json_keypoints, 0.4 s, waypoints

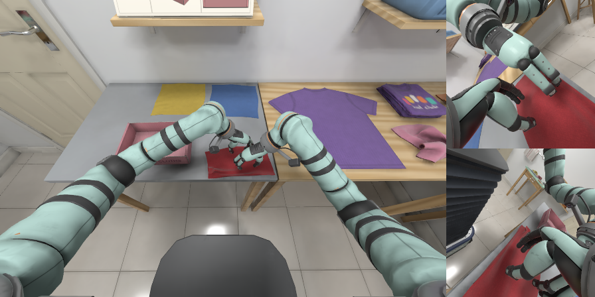R 415 -87 805, 0 0 -100, -10 100 0, 39, tips 12 14 104, 18 65 105, 3 65 105. L 480 -61 801, 0 0 -100, -14 99 0, 39, tips 13 -13 105, 17 -65 105, 3 -65 105. Base. Head 0 45. Camera 181 -1 1281, 54 0 -84, 0 -100 0
{"right": {"points": [415.1, -87.1, 925.0, 417.6, -116.5, 805.0, 411.7, -57.7, 805.0], "thumb": [12.4, 13.7, 104.3], "index": [17.6, 65.4, 105.1], "middle": [3.2, 65.4, 105.2]}, "left": {"points": [480.3, -61.7, 921.2, 476.0, -31.8, 801.3, 484.1, -90.7, 801.1], "thumb": [12.7, -13.3, 104.5], "index": [17.4, -65.3, 105.2], "middle": [3.2, -65.4, 105.1]}, "base": [0.0, 0.0, 0.000], "head": [0.001, 0.787]}

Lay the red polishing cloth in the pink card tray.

{"right": {"points": [413.8, -76.3, 893.7, 417.5, -105.5, 773.7, 410.0, -47.1, 773.7], "thumb": [12.5, 13.4, 104.3], "index": [17.6, 65.7, 105.2], "middle": [3.2, 65.5, 105.2]}, "left": {"points": [479.6, -67.5, 893.5, 475.5, -37.5, 773.6, 483.4, -96.9, 773.4], "thumb": [12.8, -13.3, 104.5], "index": [17.3, -65.0, 105.2], "middle": [3.3, -64.9, 105.1]}, "base": [0.1, -0.2, 0.000]}
